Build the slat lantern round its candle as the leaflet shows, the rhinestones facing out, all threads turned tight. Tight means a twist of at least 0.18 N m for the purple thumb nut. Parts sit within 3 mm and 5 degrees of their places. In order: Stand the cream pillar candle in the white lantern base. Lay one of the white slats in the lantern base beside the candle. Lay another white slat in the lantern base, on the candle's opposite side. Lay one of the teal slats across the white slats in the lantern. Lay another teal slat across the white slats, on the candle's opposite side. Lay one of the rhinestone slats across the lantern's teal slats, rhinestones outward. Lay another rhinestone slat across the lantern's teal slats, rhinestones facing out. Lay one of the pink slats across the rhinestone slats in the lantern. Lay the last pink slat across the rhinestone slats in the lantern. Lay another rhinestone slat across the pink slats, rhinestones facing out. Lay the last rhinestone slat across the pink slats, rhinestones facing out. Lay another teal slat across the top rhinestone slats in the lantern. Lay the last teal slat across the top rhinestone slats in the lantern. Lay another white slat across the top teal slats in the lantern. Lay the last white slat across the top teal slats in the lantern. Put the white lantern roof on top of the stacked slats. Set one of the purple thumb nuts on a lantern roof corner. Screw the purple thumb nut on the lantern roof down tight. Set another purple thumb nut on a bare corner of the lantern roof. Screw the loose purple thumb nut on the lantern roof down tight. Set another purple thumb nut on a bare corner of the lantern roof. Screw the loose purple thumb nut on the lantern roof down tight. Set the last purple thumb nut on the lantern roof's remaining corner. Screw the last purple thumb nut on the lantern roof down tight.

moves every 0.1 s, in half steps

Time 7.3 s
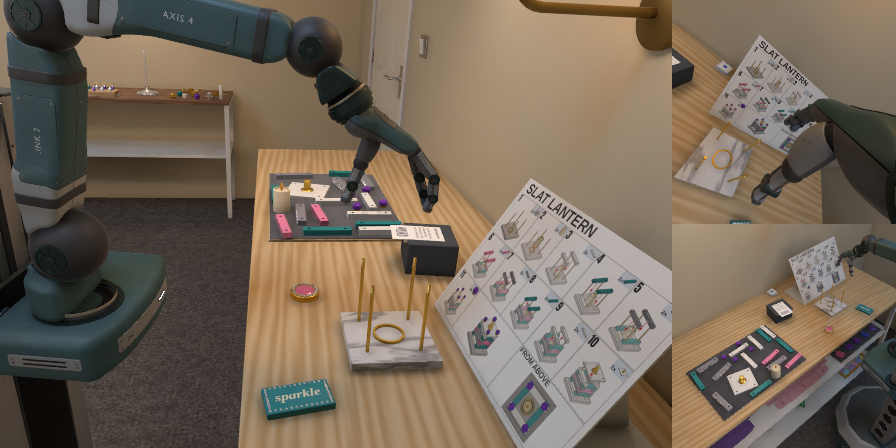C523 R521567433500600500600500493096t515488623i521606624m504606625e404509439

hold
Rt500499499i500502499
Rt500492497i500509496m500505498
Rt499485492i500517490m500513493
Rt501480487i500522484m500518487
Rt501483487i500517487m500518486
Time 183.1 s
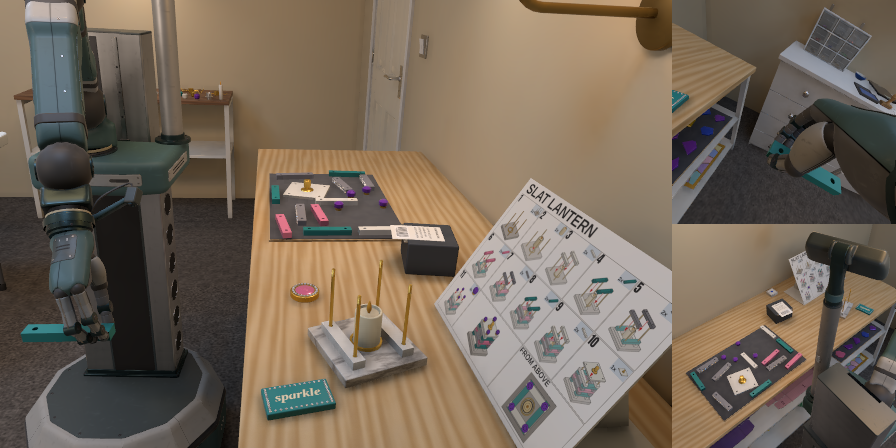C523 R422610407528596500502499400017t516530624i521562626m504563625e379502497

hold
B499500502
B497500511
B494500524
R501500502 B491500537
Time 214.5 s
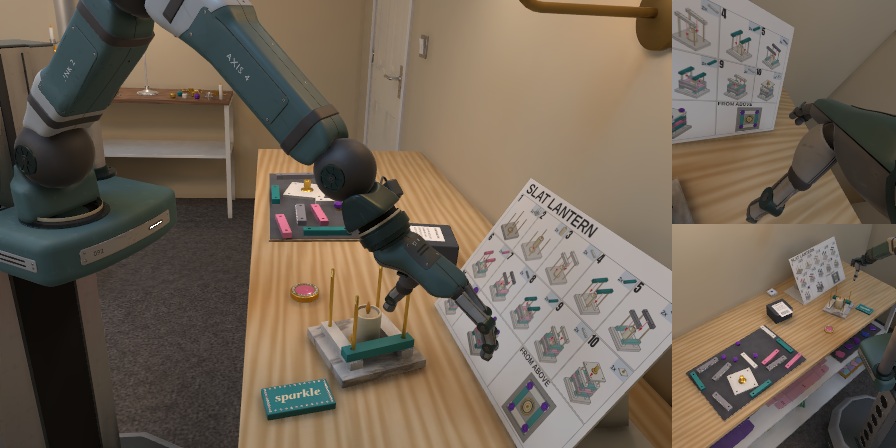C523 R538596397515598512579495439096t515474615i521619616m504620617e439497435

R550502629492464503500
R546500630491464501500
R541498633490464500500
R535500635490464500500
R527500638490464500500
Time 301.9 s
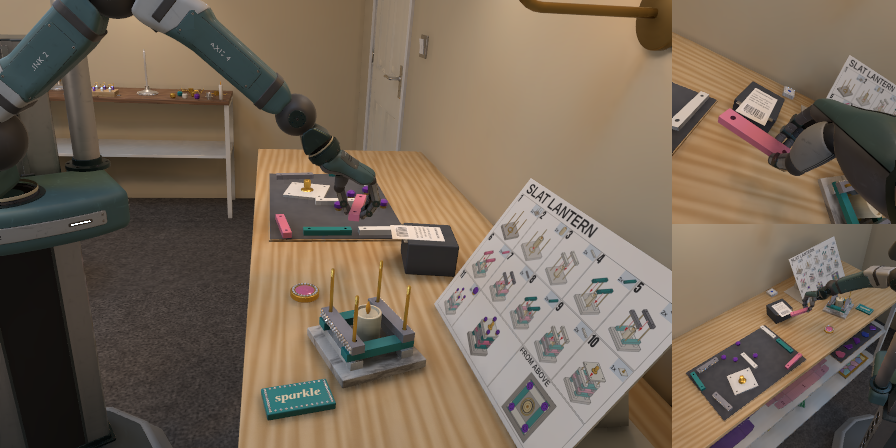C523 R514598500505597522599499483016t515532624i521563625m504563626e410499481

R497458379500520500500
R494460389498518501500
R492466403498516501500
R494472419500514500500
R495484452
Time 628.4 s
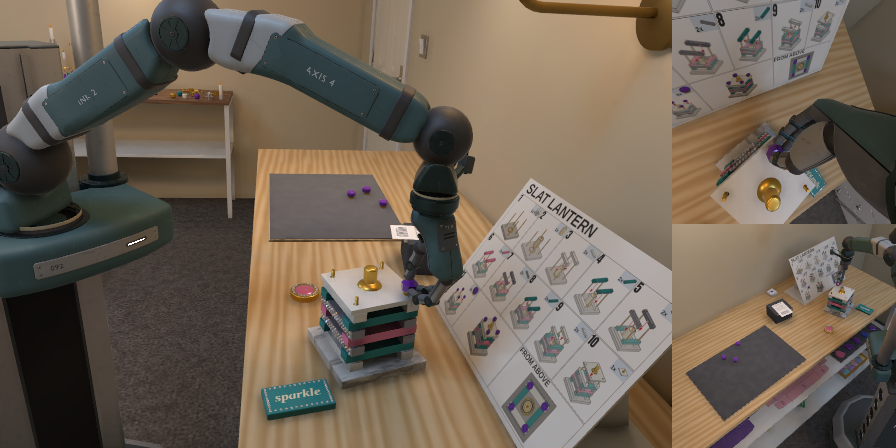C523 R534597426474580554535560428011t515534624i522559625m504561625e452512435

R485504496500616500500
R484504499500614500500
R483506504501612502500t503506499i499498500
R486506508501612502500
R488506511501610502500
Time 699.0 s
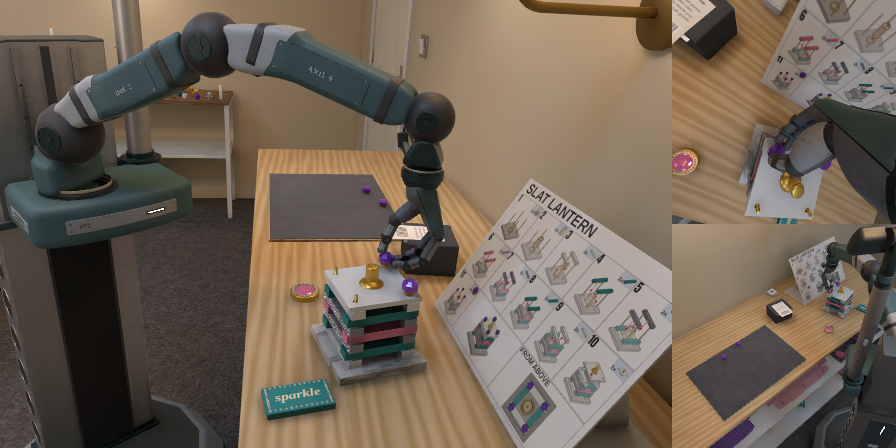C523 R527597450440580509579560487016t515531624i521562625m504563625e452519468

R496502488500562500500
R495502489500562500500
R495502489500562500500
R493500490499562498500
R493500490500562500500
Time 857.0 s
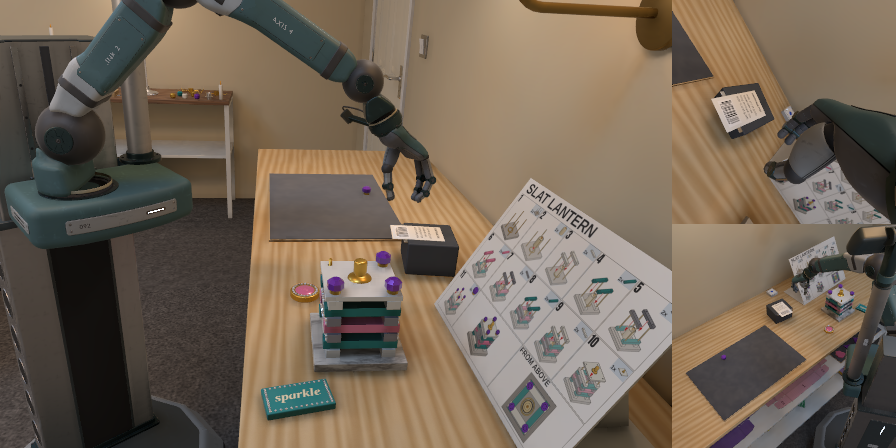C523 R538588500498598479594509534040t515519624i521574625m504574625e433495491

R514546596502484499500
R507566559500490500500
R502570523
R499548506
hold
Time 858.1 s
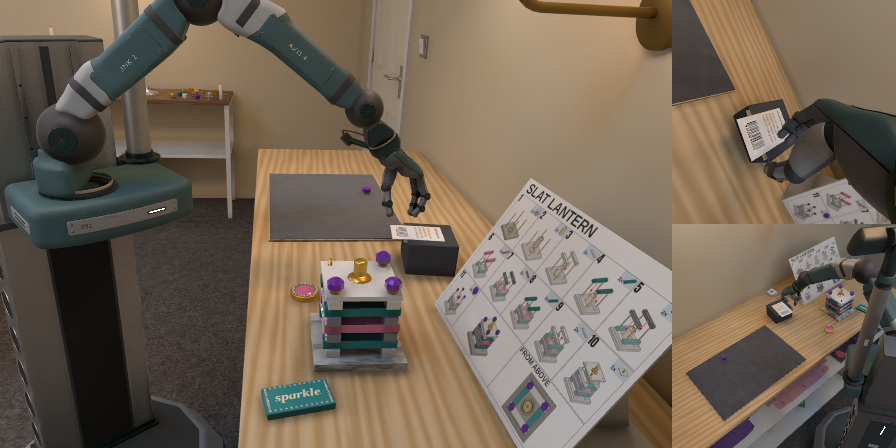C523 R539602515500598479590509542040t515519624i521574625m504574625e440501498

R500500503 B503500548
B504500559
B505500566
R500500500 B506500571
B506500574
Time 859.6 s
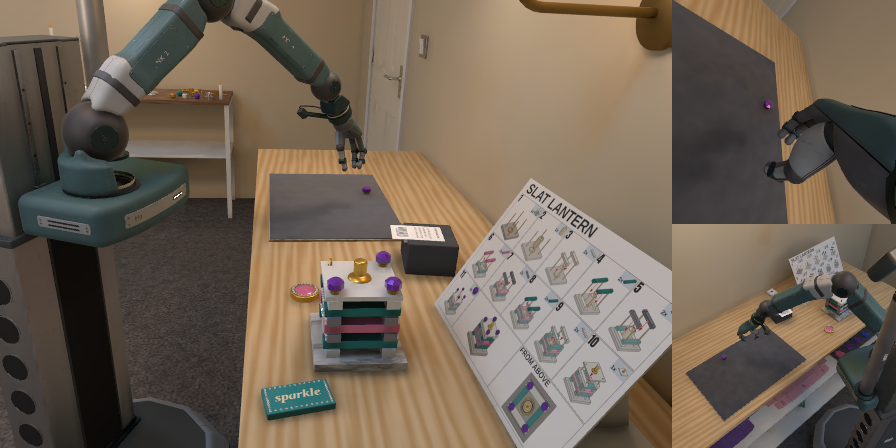C523 R514602594511598482557509582040t515519624i521574625m504574625e437501530

hold
R505484511501502502500
R514472527504506502500
R525498556507510507500
R536534582510516510500
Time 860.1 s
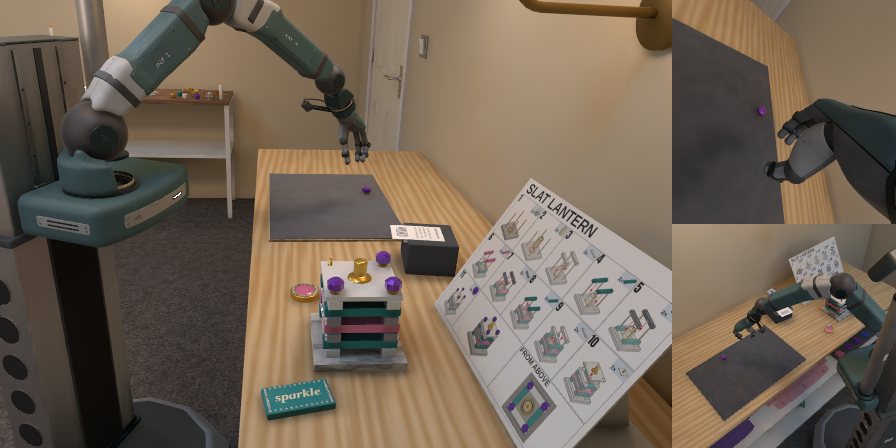C523 R517600600507598484560508580040t515519624i521574625m504574625e439505533

R546556595513518511500
R543560595511518509500
R535556583511516509500
R530552570510514507500
R522548548508510504500
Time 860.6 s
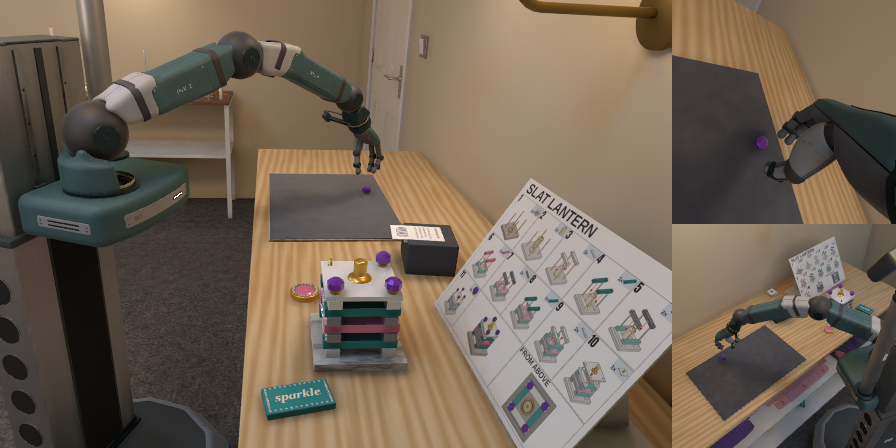C523 R527614624496600493571508570040t515519624i521574625m504574625e449533547

R513542528506506501500
R505524514
hold
hold
hold
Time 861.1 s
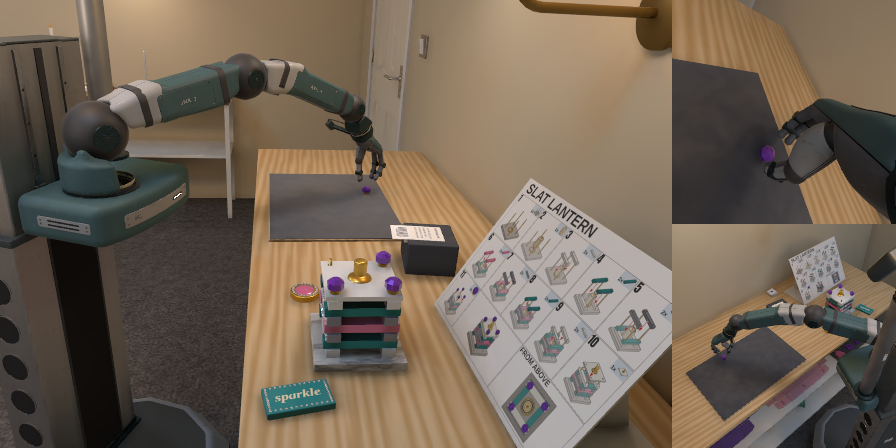C523 R529620628495600495573507568040t515519624i521574625m504574625e451542549

hold
R503522500
R503544500
R501546502
R500536500
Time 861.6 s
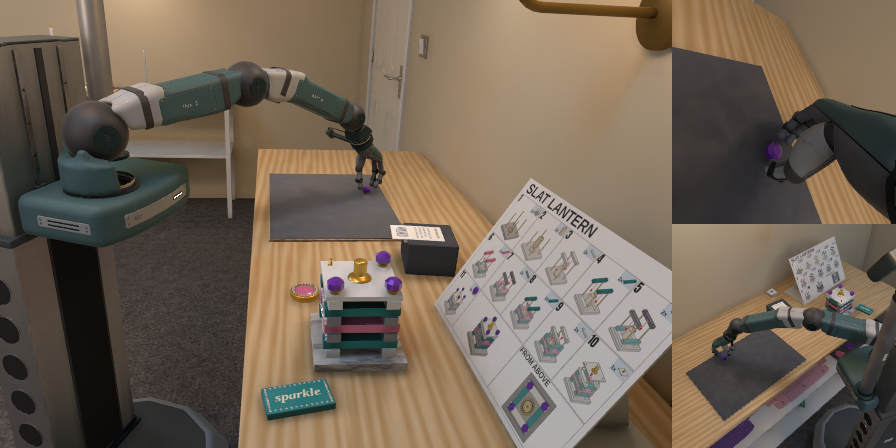C523 R529627628495600495573507568040t515519624i521574625m504574625e451546550

R499518498
hold
hold
hold
R500500500
Rt500504500i500496500m500495500
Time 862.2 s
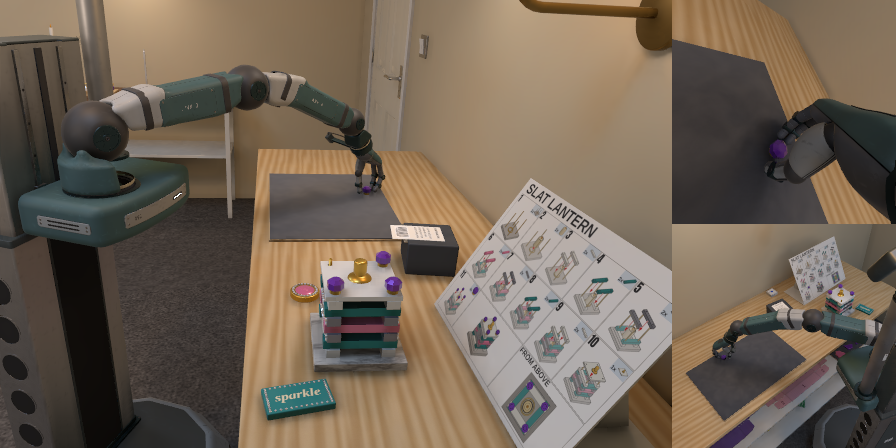C523 R529630628495600495573507568040t515519624i521574625m504574625e452548550

hold
Ri500496500m500495500
Rt500503500i500496500m500495500
Rt500503500i500496500m500495500
Ri500496500m500495500
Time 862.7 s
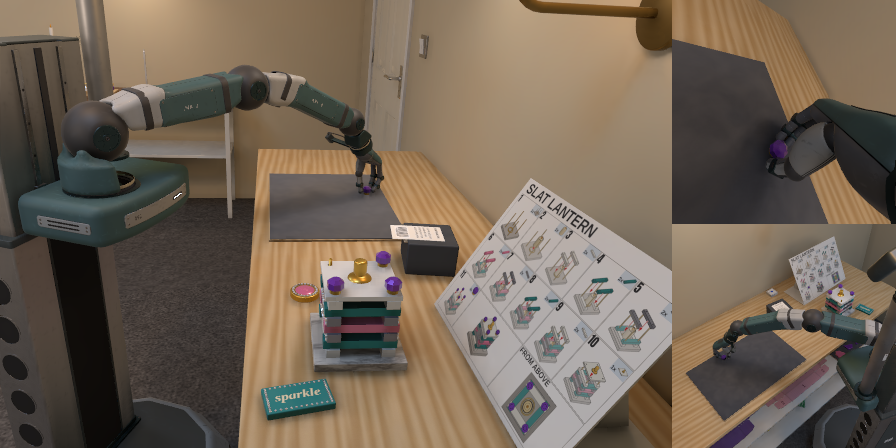C523 R529630628495600495573507568027t515524624i521568625m504566625e452548550

Rt500503500i500496500m500495500
Rt500503500i500496500m500495500
Rt500503500i500496500m500495500
Rt500499500i500495500m500499500
Rt500503499i500498499m500499499
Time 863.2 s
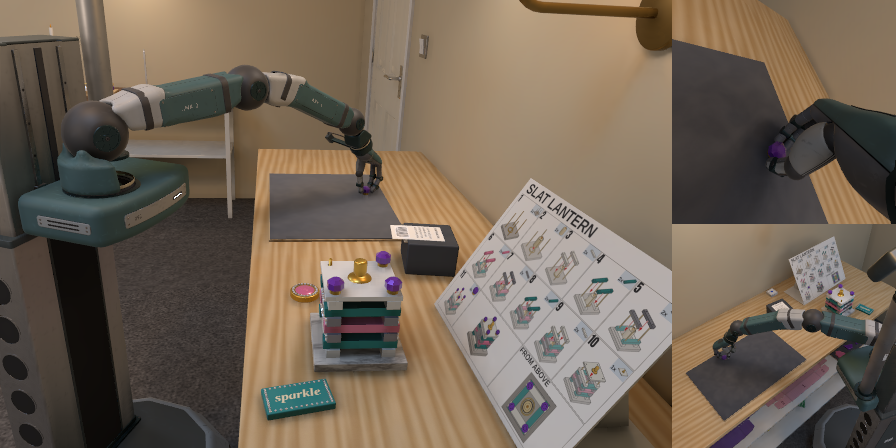C523 R529630628495600495573507568022t515525624i521563626m504561626e452548550

Rt501510498i500496498m500498498
Rt501516496i500493497m500496498
Rt501513497i500493498
Rm501495498
hold
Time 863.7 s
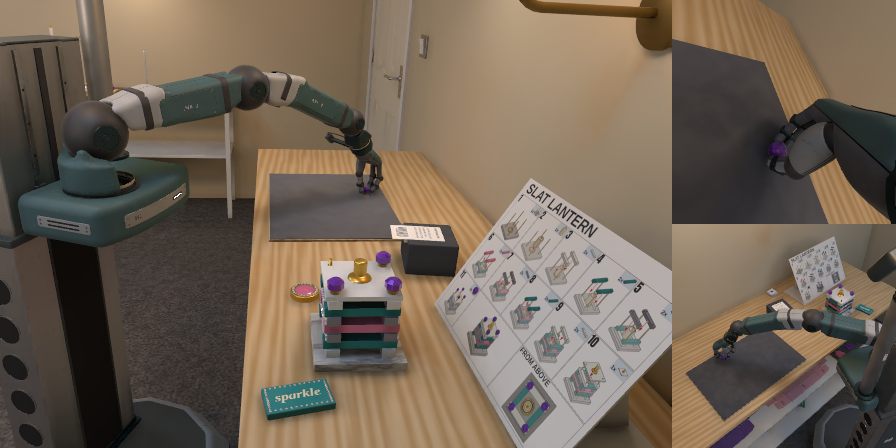C523 R529630628495600495573507568019t516527624i521563625m504561625e452548550

Rt501512497i499492498
hold
hold
R494474495t501513496
R486446488i500491497
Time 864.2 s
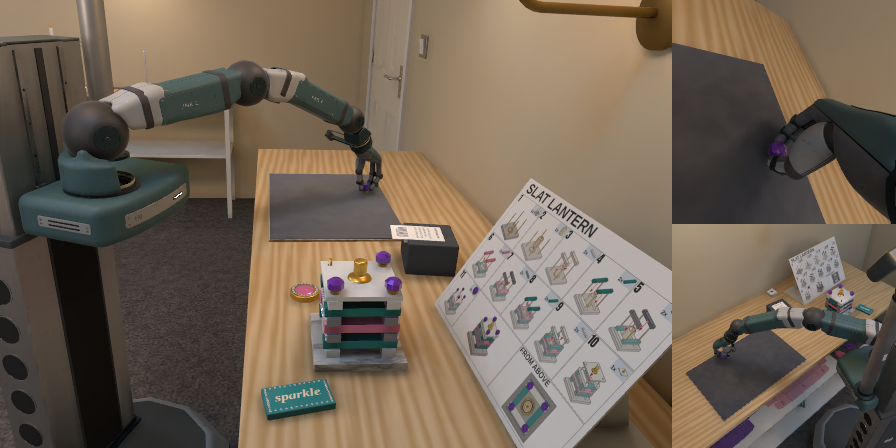C523 R528626627495600495573507568019t516528624i521563625m504561625e451545550

R467434467t501514496
R447438447
R430438429
R420438422500502503500
R416438420
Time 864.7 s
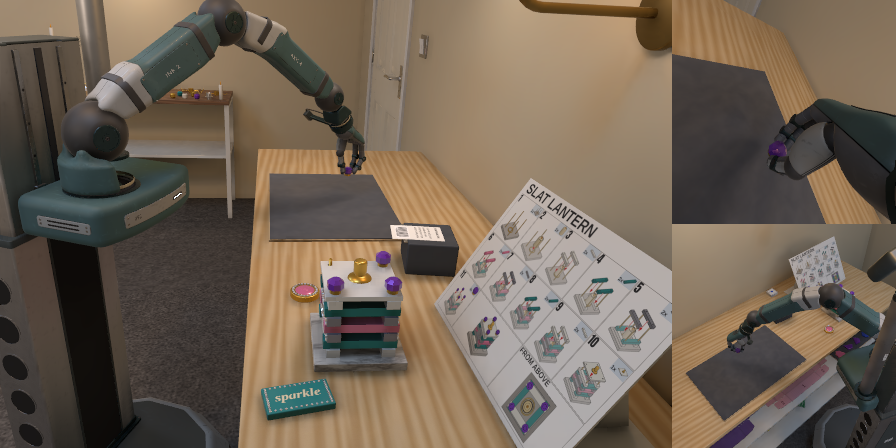C523 R511609611495600496573506568019t516528624i521563625m504561625e441513540

R416440420
R418440419
R419440420
R424444424
R428448431
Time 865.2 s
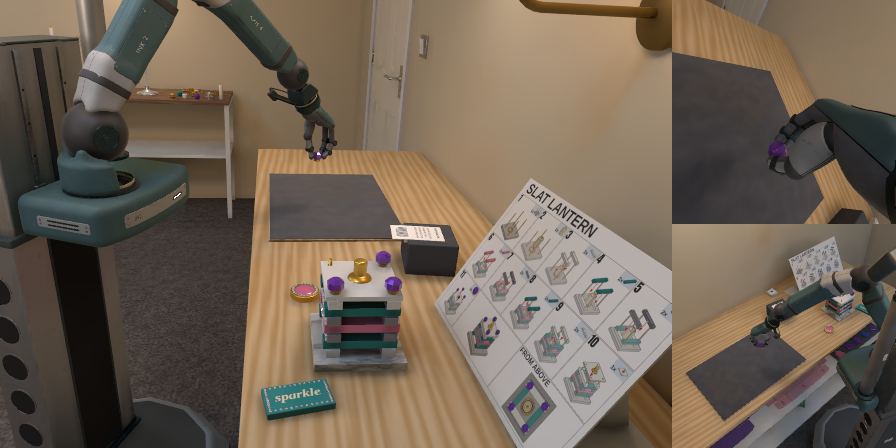C523 R490594590495600496574506567019t516528624i521563625m504561625e423489523

R437454439
R450464450498500501500
R472480471
R491492491
hold
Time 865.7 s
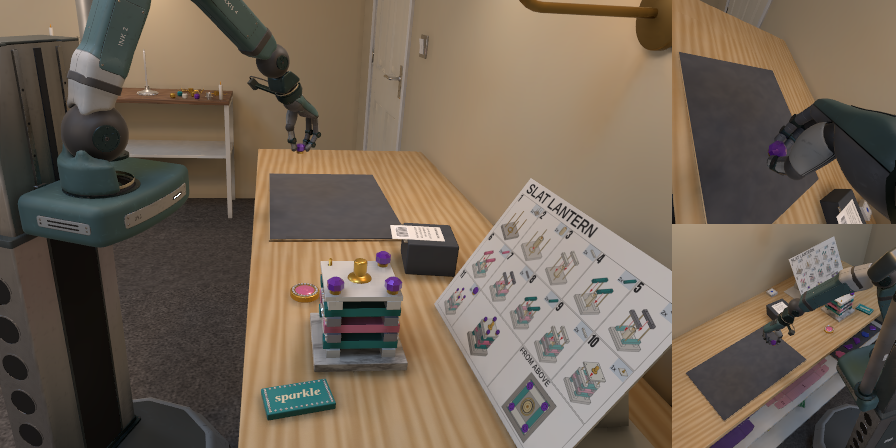C523 R481587581495600496574506567019t516528624i521563625m504561625e412482512

hold
R499500498
B499500496
B498500488
B497500478
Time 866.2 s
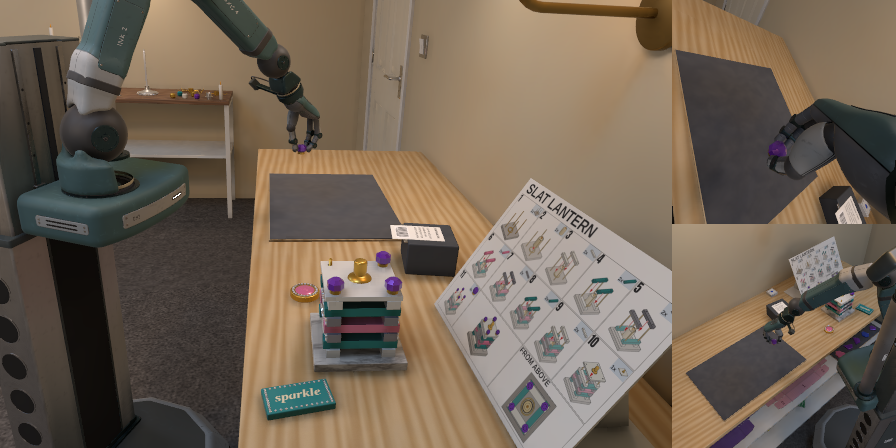C523 R482587579495600496575507566019t516528624i521563625m504561625e412482512

R502500499 B496500469
B495500461
R502500499 B494500453
B493500446
B491500439
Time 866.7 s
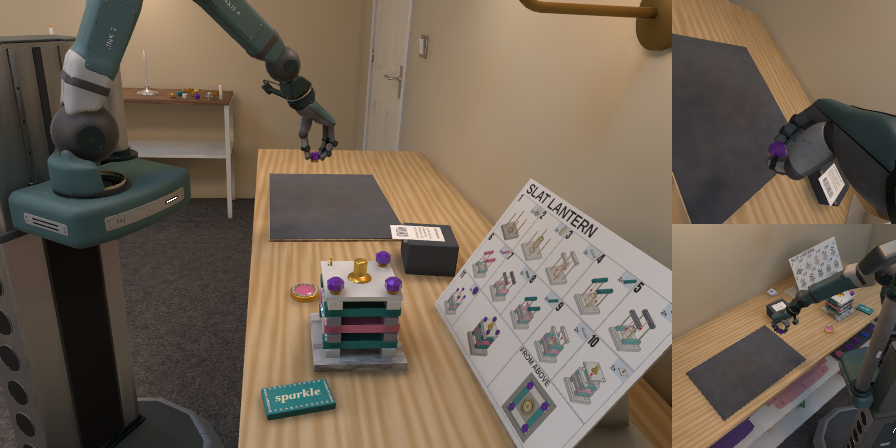C523 R492587561494600496585507552019t516528624i521563625m504561625e411482507

R499498498 B490501433
R499498498500502500500 B490501428
B490501424
B490501422
B489501419
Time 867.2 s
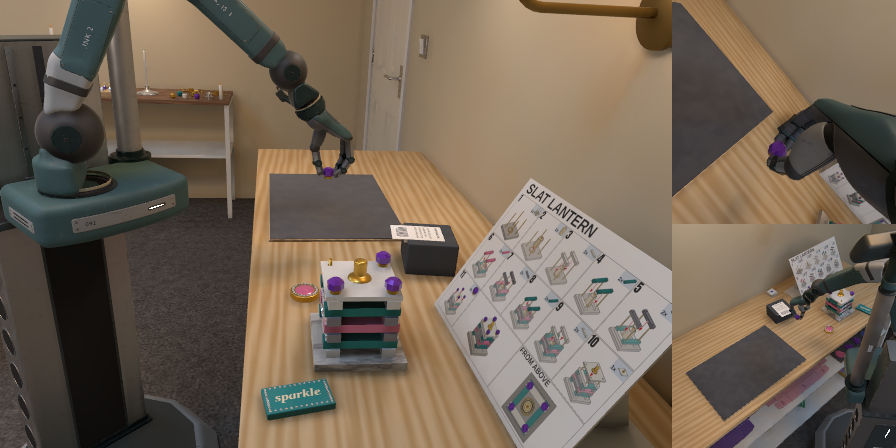C523 R500587528493600498596507526019t516528624i521563625m504561625e407482499

R499500498 B488501418
B488501418
B489501418
B489501420
B490501423
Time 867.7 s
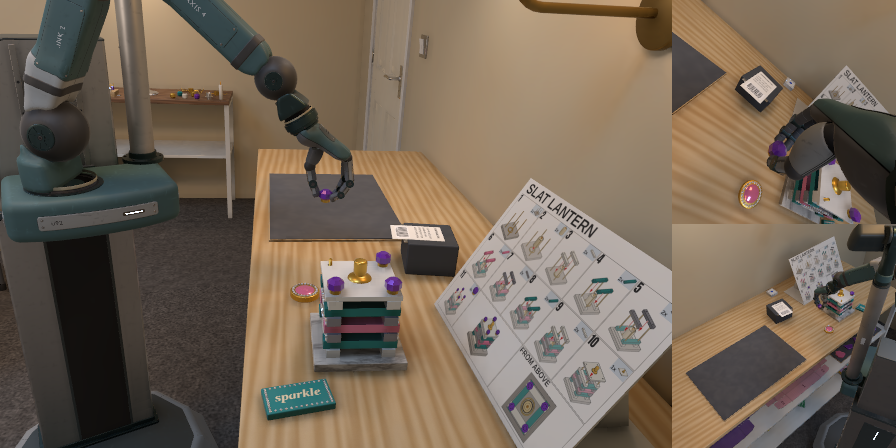C523 R498587491493600501600507495019t516528624i521563625m504561625e401482492

B490501427
B491501432
R500500500 B491501438
B492501444
B493501450
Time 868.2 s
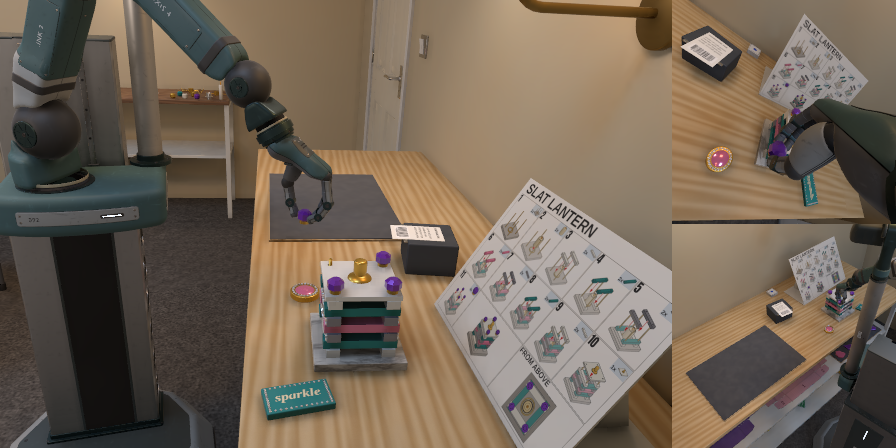C523 R489587464493600502596507472019t516528624i521563625m504561625e395482488

B495501458
R500500500 B496501467
B496500475
B497500484
R501498502 B499500492
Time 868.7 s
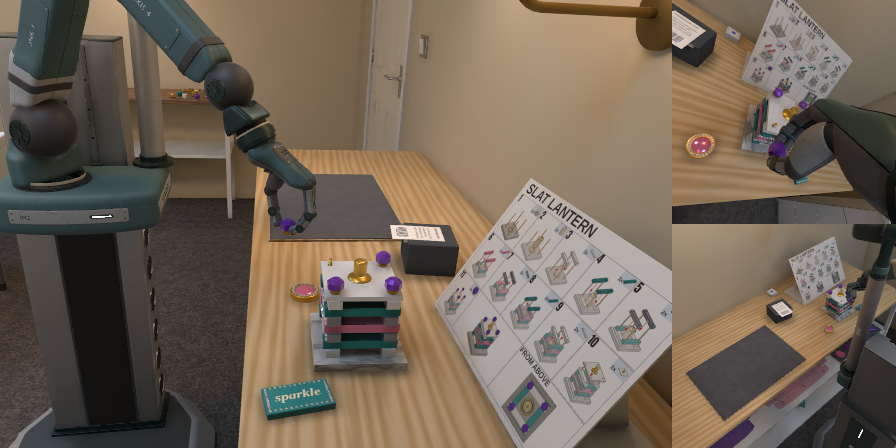C523 R483587454494600503592507462019t516528624i521563625m504561625e392482487

R501500502 B504500498
B512500500
B521500501
R500500497500500500500 B530500500
B539500499
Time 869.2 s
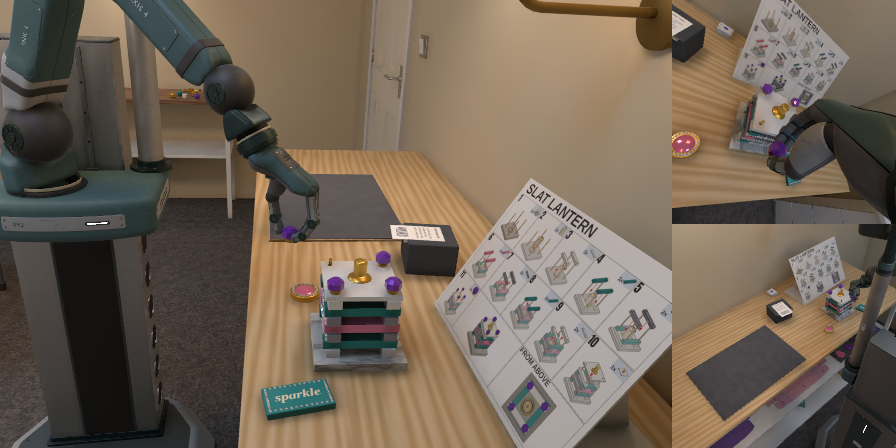C523 R485587445494600503593507463019t516528624i521563625m504561625e393482479

B547500499
B554500499
B560500500
B564500500
B567500500
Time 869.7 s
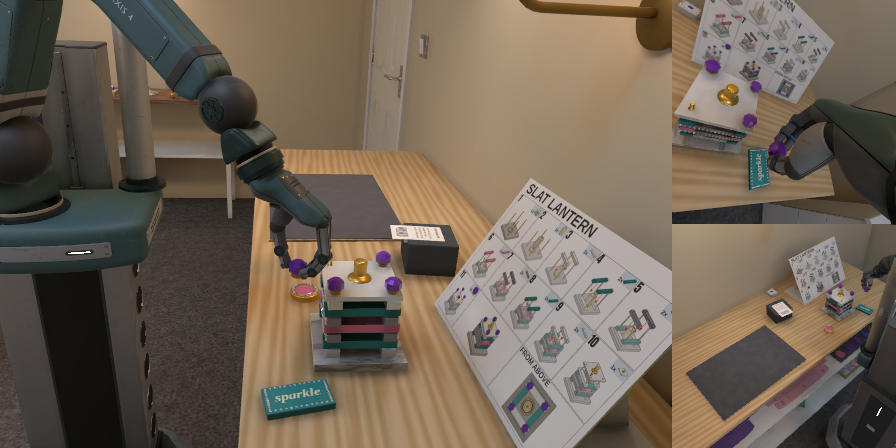C523 R491587414494600503593507463019t516528624i521563625m504561625e398482449

B569500500
B569500501
B568500501
B566500501
B562500501
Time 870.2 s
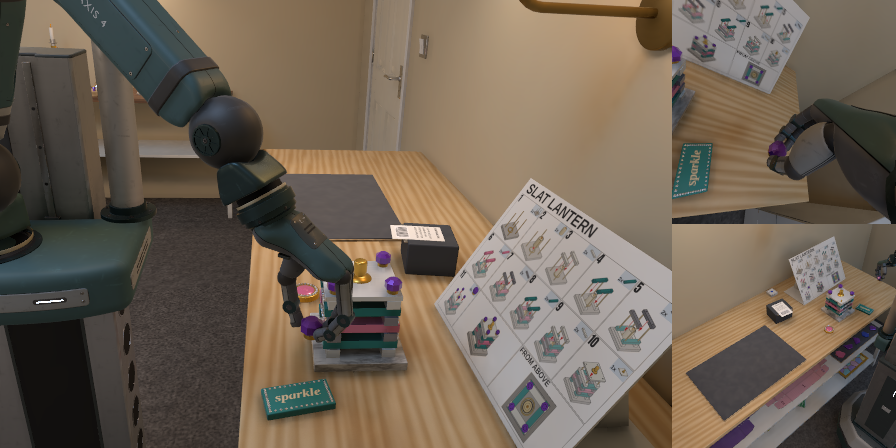C523 R497587377494600503593507463019t516528624i521563625m504561625e404482413

B557500501
B551500501
B544500500
B535500500
B527500500
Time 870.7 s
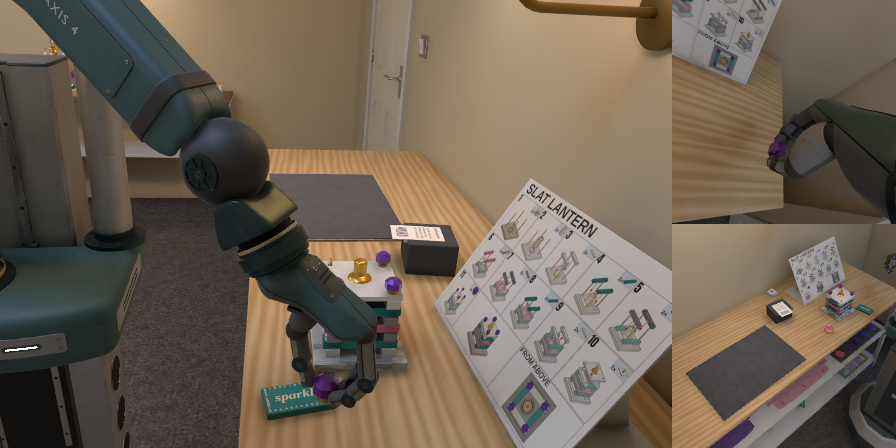C523 R501587354494600503593507463019t516528624i521563625m504561625e409482387

B518500500
B508500501
B502500508
B501500523
B503500541
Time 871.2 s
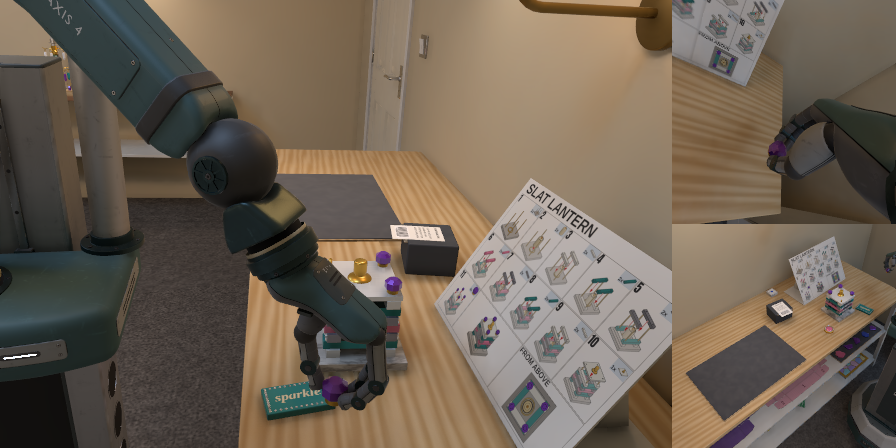C523 R504587356494600503594507467019t516528624i521563625m504561625e410482383

B504500554
R501500502 B505501562
R500500503498498501500 B505501565
B505501562
R500498500500500500500 B504500552
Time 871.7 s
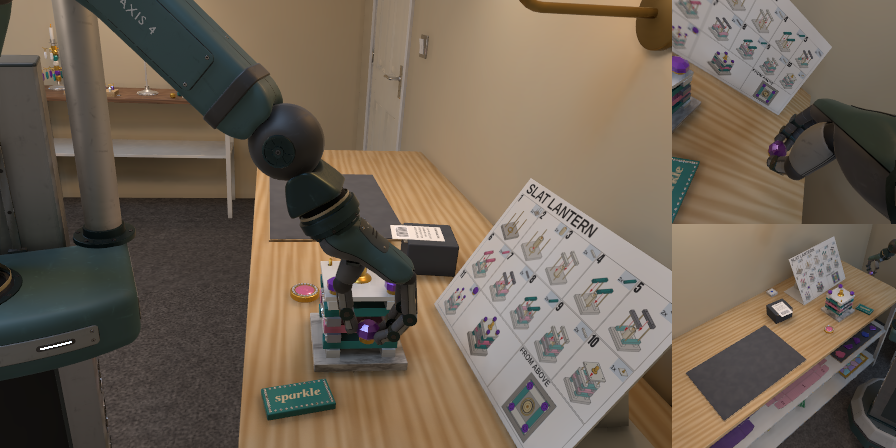C523 R514587383493600501599507490019t516528624i521563625m504561625e416482388

R500498500 B503500538
R499500498 B502500521
hold
R499500498
hold
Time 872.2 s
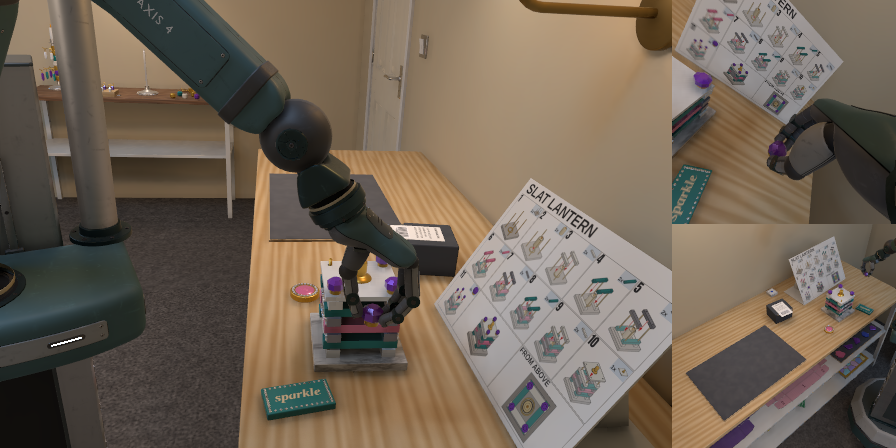C523 R515587389493600500600507495019t516528624i521563625m504561625e417482390

hold
hold
R497478510500498500500
R493460525500494500500
R486470556500488500500
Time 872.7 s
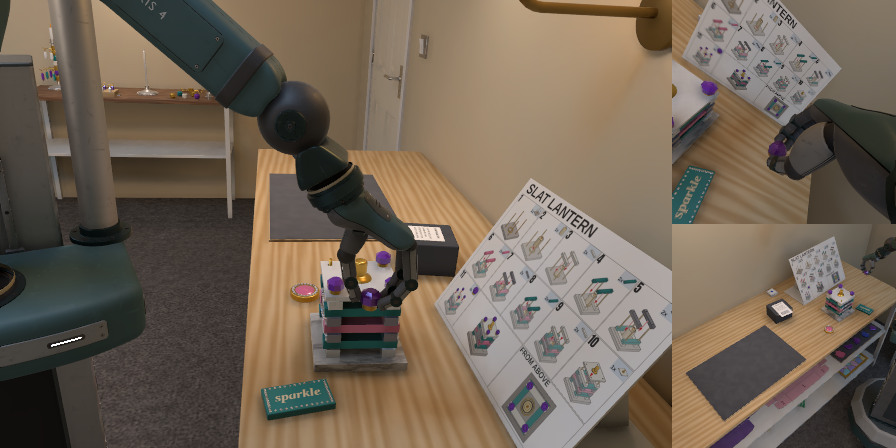C523 R514582393493600500600507498019t516528624i521563625m504561625e414481391

R482492589502480499500
R477508612502476499500
R475516623502472499500
R473520627502472499500t502514497i499490497m500495499
R473522627502472499500
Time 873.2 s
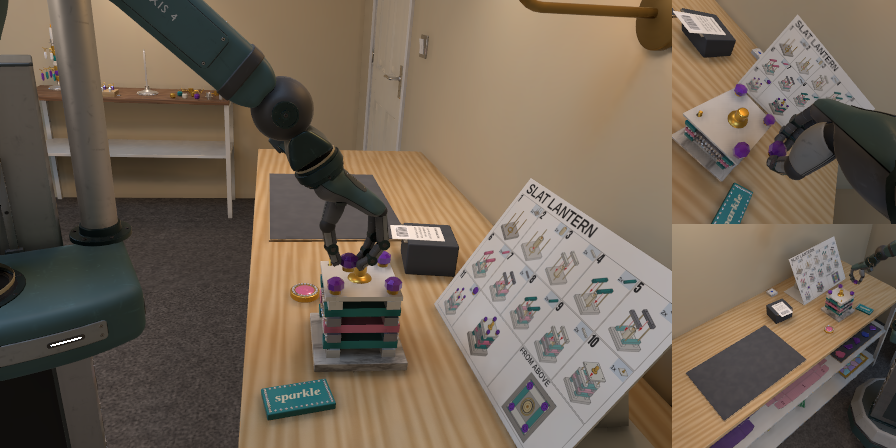C523 R508585422494600499597506522019t516528624i521563625m504561625e412481396

R473520620502474499500
R474518612502476499500
R478518597502480499500
R482518582502484499500
R488526555502490499500
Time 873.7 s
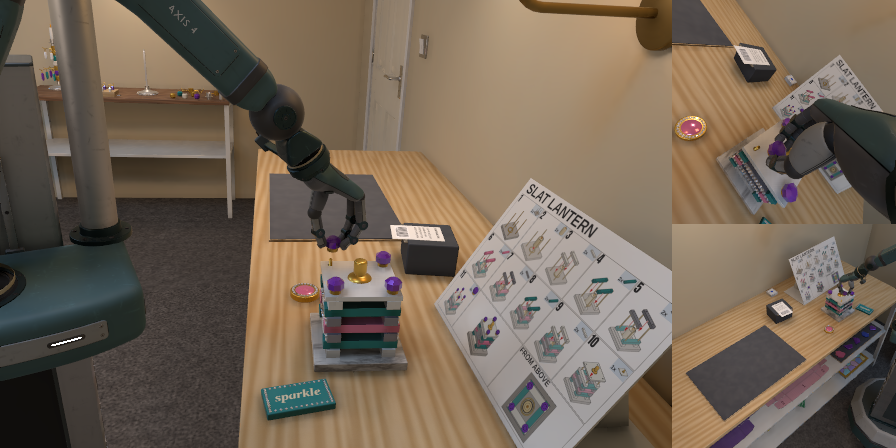C523 R502590447495600499591505540019t517528624i521563625m504561626e416483403

R492530530502494499500
R495520513
hold
R498500501
hold
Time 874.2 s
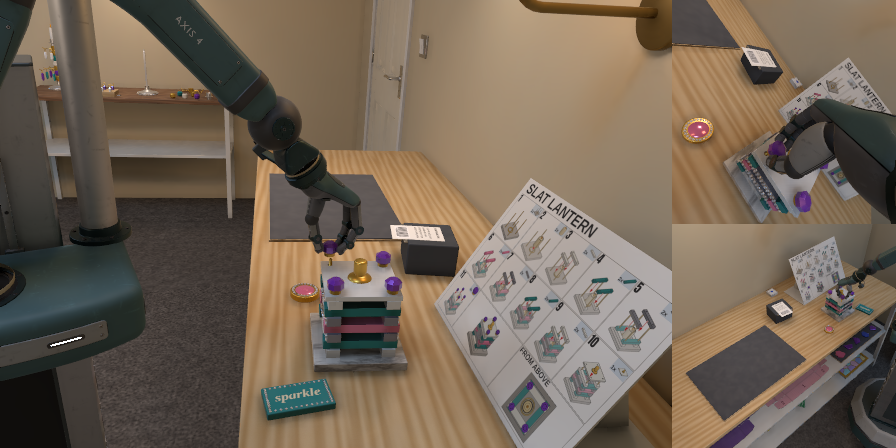C523 R502594449496600499591504542019t517528624i521563625m504561626e418484405

R501500502
R501502504497496500500t500514496
R501504504497494500500
R501506502497496500500
R500506500
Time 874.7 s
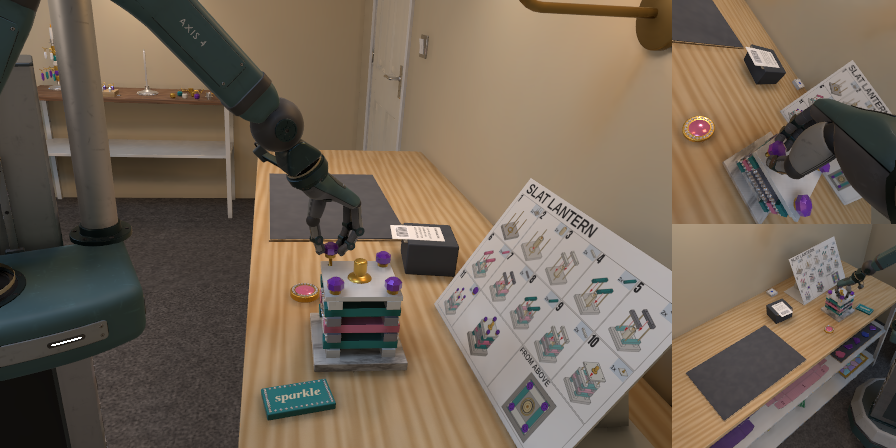C523 R502595450496600497589505544019t516528624i521563625m504561626e419484406

R500506500
R498508501
R498512501
R499512498
R499508498
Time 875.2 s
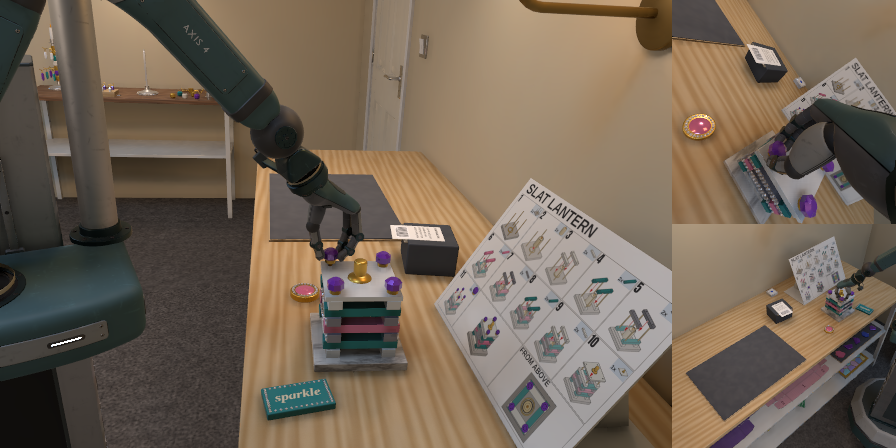C523 R502598450496600497590505544019t516528624i521563625m504561626e420485407

hold
R498500501
hold
Rt500510497i500492497m500496498
Rt500503499i500497499m500499499
Rt500499500i500501500m500501500
Rt500497500i500503500m500503500
Rt500495500i500505500m500505500
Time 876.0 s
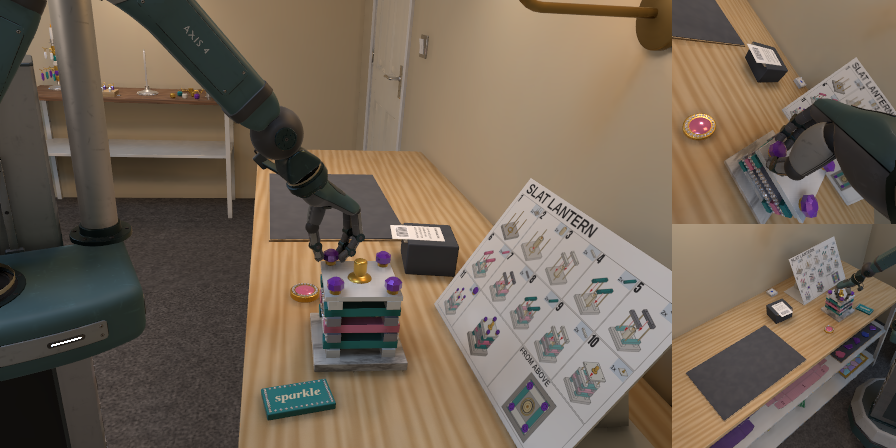C523 R502598450496600497590505544024t515525624i521565625m504564626e421485407

Rt500492500i500509500m500512499
Rt500496500i500506500m500509499
Rt500499500m500505500
hold
hold
R498478501492486499500t500505500i500496500m500495500
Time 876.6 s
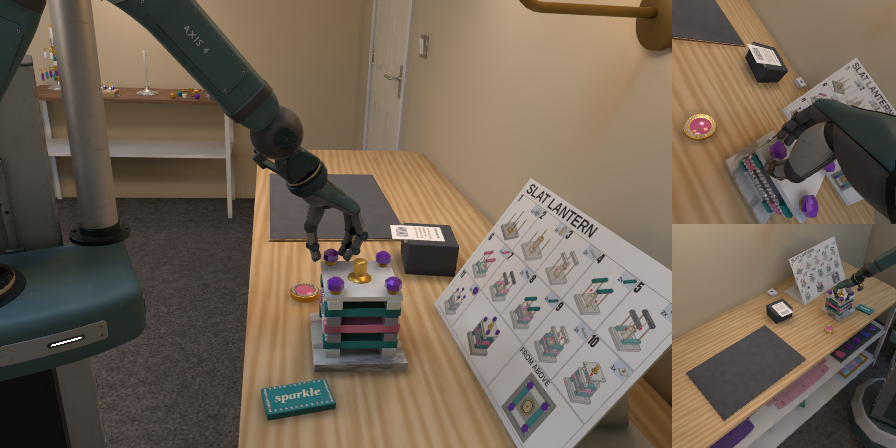C523 R502598450496600497589505544036t515521624i521572625m504573625e421485407

R500458503482472498500
R496466505470454499500i500496500
R495488506464440501500t500501500i500499500m500499500
R495500506461434501500t500506499i500496499m500498499
R495500506464432501500t500501500i500499500m500499500
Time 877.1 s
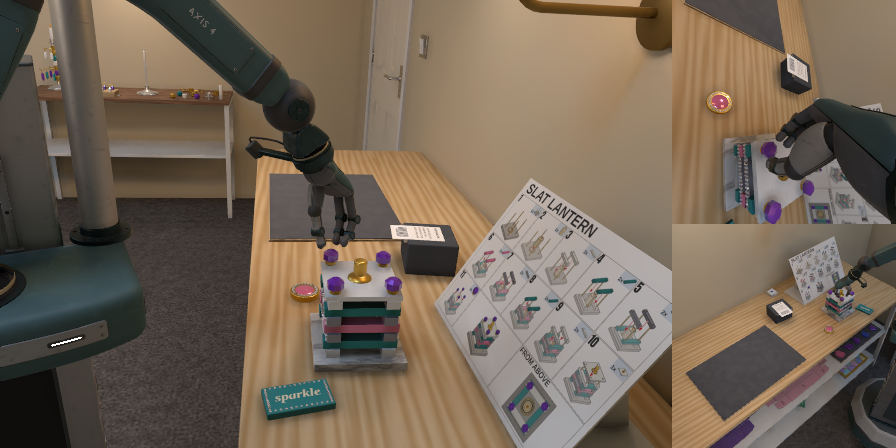C523 R501592450504595470562521576026t516526624i521567625m504568625e420485408

R493500505464430501500t500506499i500495499m500497499
R492502503467428502500t500500501i500500501m500499500
R491502501468428503500t500498501i500502501m500501501
R493500500471428504500m500502501
R493500500473428504500
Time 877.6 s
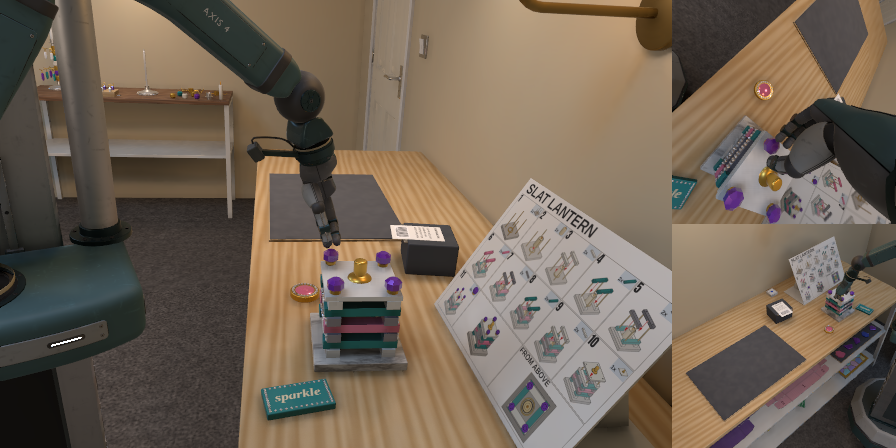C523 R500592450530583453504548588024t515527624i521567626m504567626e422487411

R493500500475426506500
R493500497476426507500
R495500496479426508500
R494500495480426510500
R494500495481424511500
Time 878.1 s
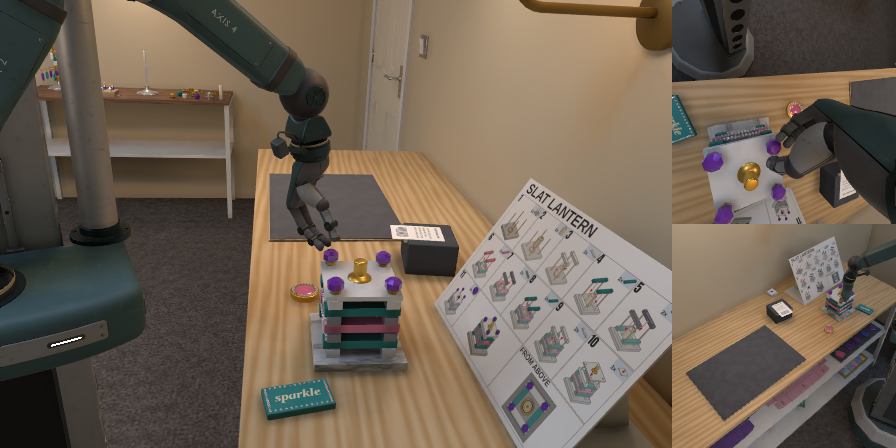C523 R500591450554577466447563557026t515527624i521567626m504568626e424488413

R497502495484424512500
R498506494488428514500
R498520494491450511500
R499530498496474505500
R500520500498490501500
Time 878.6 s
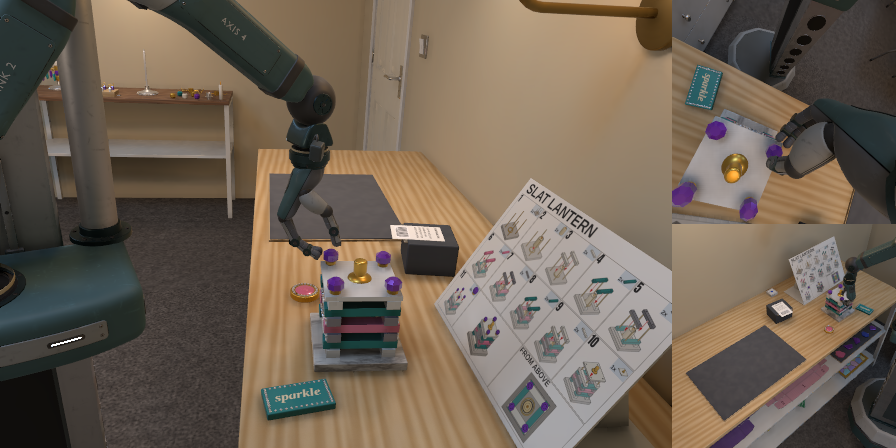C523 R499595450559580489422560515026t515527624i521567626m504568626e427490415

hold
R499500498500500500500
hold
Rt500506500i500494500m500494500
R504504499
R506508498500502500500t500506500i500493500m500494500
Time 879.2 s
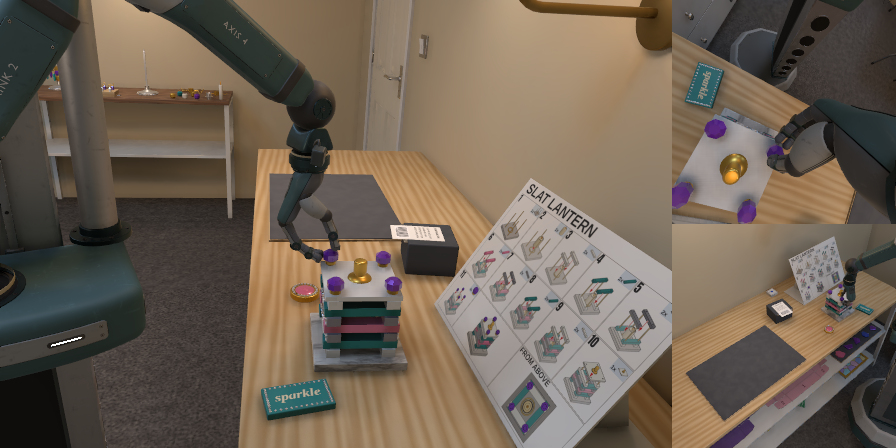C523 R499597450559580489422560514018t515531625i521563626m504563626e427491415

R506506498t500502500i500493500m500494500
R504504499t500503499i500497499m500499499
R506506501500504500500t500507498i500495498m500498498
R506506501500508500500
R504504502500522500500
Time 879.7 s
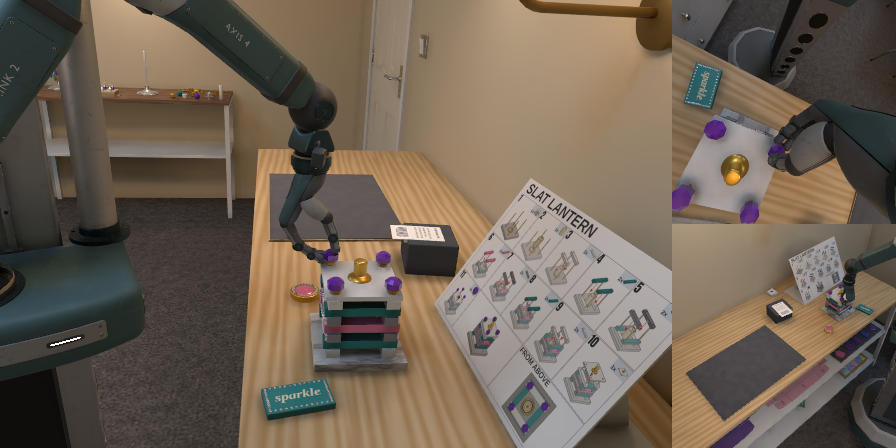C523 R500597450559580487422560517015t515531624i521561626m504562625e428491416

R506504505500540500500
R509504509500570500500
R511504512500594500500
R514504512500606500500t503506499
R517504510500612500500
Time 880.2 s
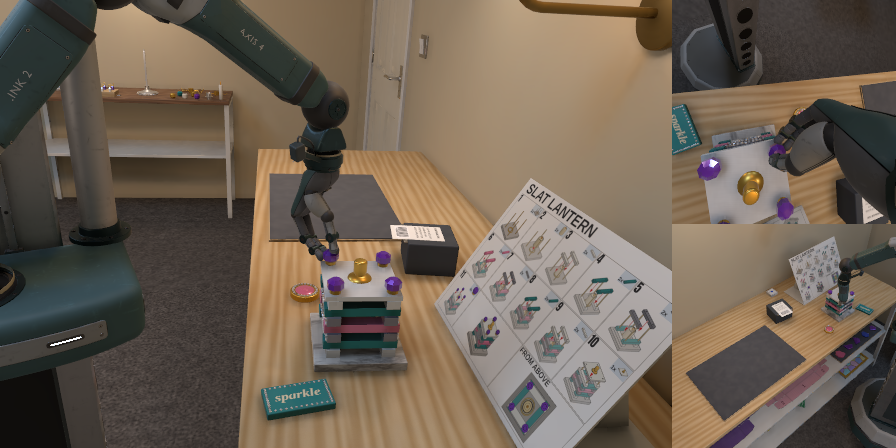C523 R500597451538580453450560562015t514532624i522561626m504563625e432495419

R519504506500614500500
R518504502500614500500
R519504499500616497500
R520504493500618497500
R517504490500618500500
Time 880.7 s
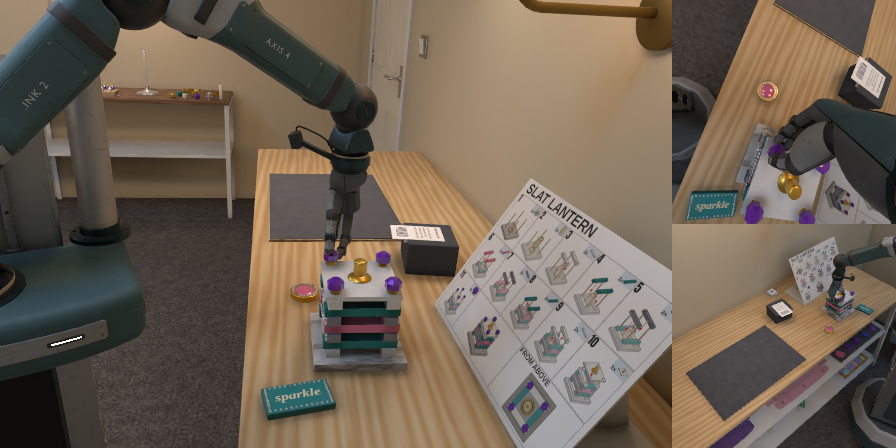C523 R502597452477580444530560574015t515532624i522562626m504563625e439500419

R515504487500618500500
R513504484502618499500
R509504481500618497500
R504504482500616500500
R502504482500608500500
